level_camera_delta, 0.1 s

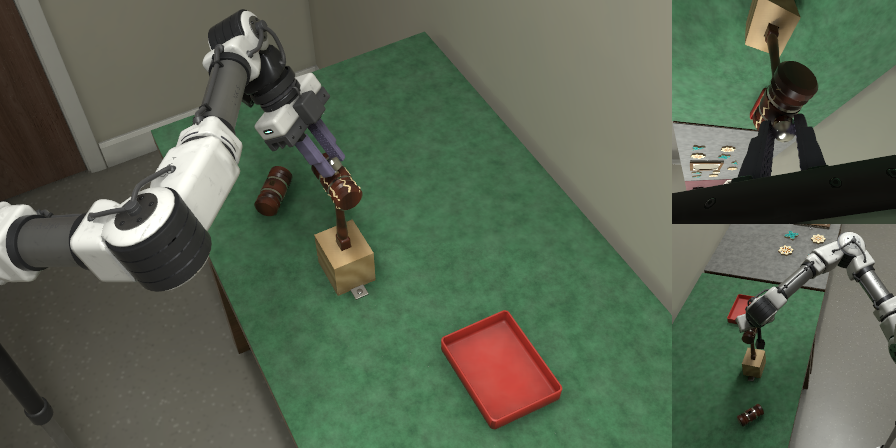R -79 922 880, 49 83 -26, 46 1 89, 23. Camera 1189, -6 77 64, 100 8 0

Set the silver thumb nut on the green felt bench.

R498487501500500500478
